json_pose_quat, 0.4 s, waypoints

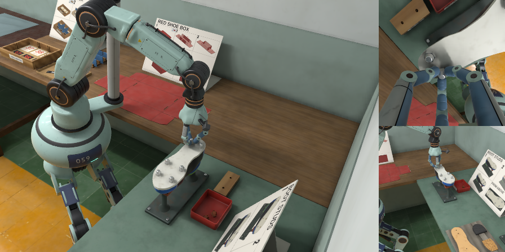R 404 272 173, 0 -1 -100, -63 -78 0, 11, tips 0 -13 147, 12 7 146, -12 7 146. Camera 1125 -283 915, -64 48 -60, 57 82 5
{"arm": {"position": [0.404, 0.272, 0.173], "rotation": [0.002, 0.943, -0.331, 0.002], "gripper": 0.011, "thumb": [0.000, -0.013, 0.147], "index": [0.012, 0.007, 0.146], "middle": [-0.012, 0.007, 0.146]}}

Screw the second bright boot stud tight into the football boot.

{"arm": {"position": [0.403, 0.272, 0.174], "rotation": [0.001, 0.957, -0.291, 0.003], "thumb": [0.000, -0.015, 0.147], "index": [0.013, 0.008, 0.146], "middle": [-0.013, 0.008, 0.146]}}
